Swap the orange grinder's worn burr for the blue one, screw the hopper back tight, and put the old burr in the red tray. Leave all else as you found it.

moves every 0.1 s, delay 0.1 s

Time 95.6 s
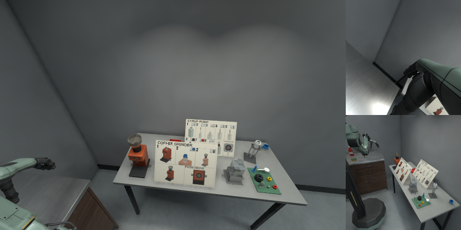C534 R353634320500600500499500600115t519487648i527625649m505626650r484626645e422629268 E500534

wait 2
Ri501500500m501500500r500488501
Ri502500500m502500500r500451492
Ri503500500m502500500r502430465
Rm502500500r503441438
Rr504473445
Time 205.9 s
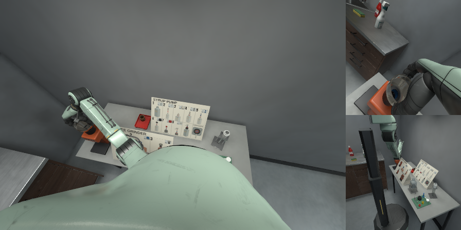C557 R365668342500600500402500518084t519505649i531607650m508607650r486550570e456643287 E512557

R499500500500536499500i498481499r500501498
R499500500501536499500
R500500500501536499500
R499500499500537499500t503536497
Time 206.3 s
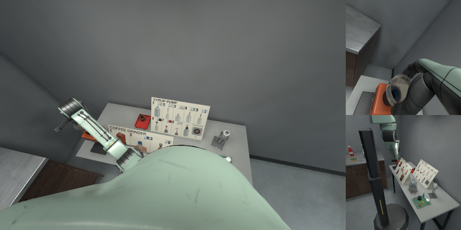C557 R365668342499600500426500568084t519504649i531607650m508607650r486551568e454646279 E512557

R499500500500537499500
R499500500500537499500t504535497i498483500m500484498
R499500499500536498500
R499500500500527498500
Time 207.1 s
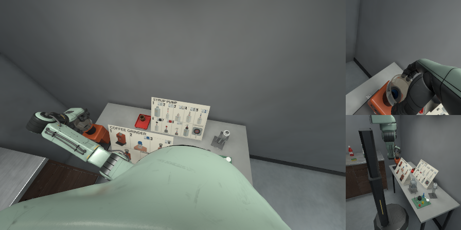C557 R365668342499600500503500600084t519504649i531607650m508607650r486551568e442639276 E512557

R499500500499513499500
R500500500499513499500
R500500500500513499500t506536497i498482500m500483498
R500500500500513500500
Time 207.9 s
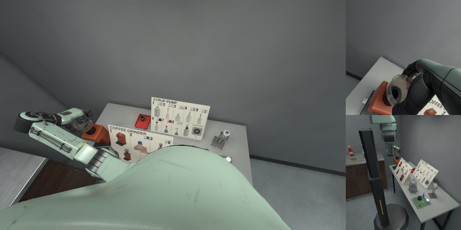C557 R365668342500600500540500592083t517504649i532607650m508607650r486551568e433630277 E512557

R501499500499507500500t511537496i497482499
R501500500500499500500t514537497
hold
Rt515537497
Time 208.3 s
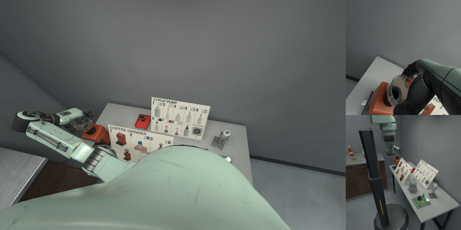C557 R365668342500600501541499591083t516504648i532606650m508607650r486551568e433630277 E512557

hold
hold
R500499500500502500500t510526499i497488500m499488499
R500499500500501500500t503508501i499496500m500496500
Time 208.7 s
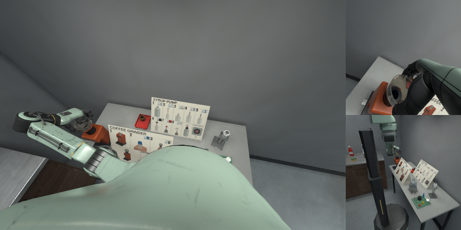C557 R365668342500600501541500591083t516504648i532606650m508607650r486551568e433630277 E512557

Rt500499500i500501500m500501500
hold
R499498499i500501500m500501500
Rt501500500i500501500m500501500
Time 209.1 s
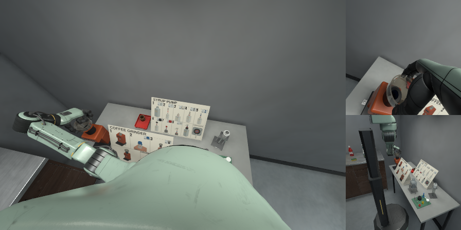C557 R365668342500600501541500591088t516502648i532608650m508609650r486551568e433630277 E512557

R500496500t501497500i500503500m500503500
R501493500500499500500t502493500i499508500m500507500r500499504
R501487500500494500500t502491500i499510500m500510500r500499506
R501482499500490500500t502492500m500510500r500499506
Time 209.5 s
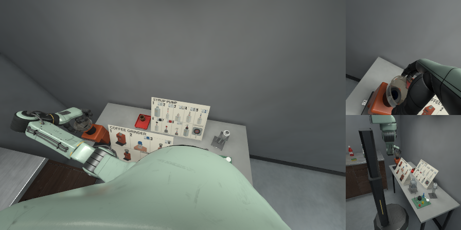C557 R365665342500600501539500592098t517497648i531614650m508614650r486551570e433630277 E512557

R503477498500487500500i500506500m500506500r500499506
R505475497500486499500t501498500m500502500r500499506
R508475495500486499500r500499505
R511476493500486500500
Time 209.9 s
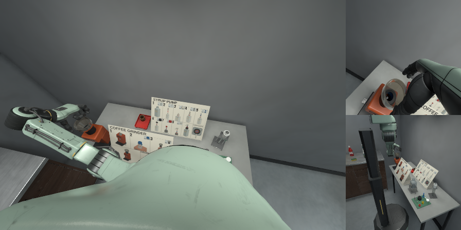C557 R366655341500600501520499598113t519490648i531622650m508622650r486549578e436633277 E512557

R512478492499487500500i499499500
R512481492499488500500
R511484493500489500500
R509488494500492499500
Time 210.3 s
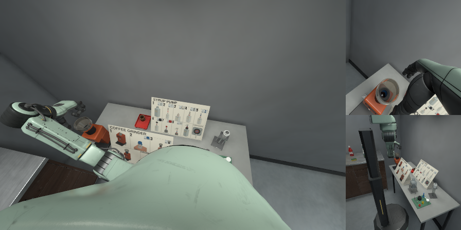C557 R371646337499600501500499600112t519490648i530621650m508622650r486549580e440638276 E512557

R504493497499496499500
hold
hold
R500500500500500500500
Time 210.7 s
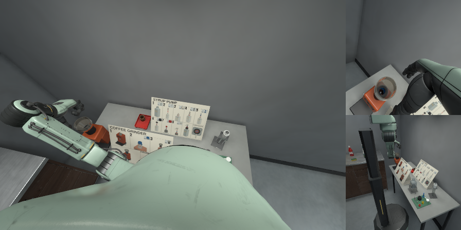C557 R373643336500600500494500600112t519490648i530621650m508622650r486549580e441638276 E512557

hold
hold
hold
hold
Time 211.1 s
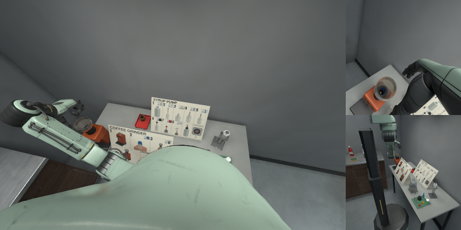C557 R373643336500600500494500600112t519490648i530621650m508622650r486549580e441638276 E512557

hold
hold
hold
hold
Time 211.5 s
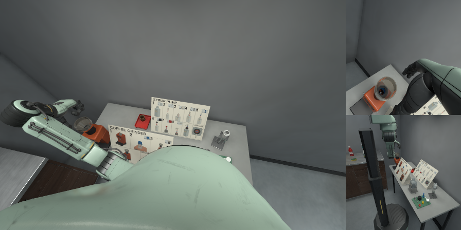C557 R373643336500600500494500600112t519490648i530621650m508622650r486549580e441638276 E512557

hold
hold
hold
hold
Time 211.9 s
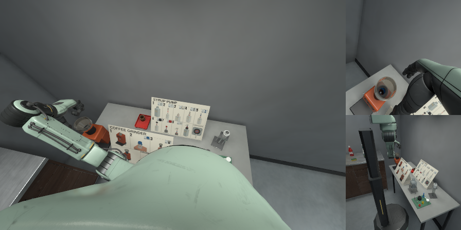C557 R373643336500600500494500600112t519490648i530621650m508622650r486549580e441638276 E512557

hold
hold
hold
hold
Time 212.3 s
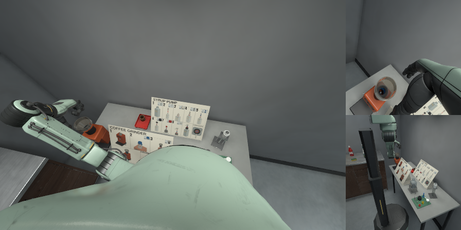C557 R373643336500600500494500600112t519490648i530621650m508622650r486549580e441638276 E512557

done
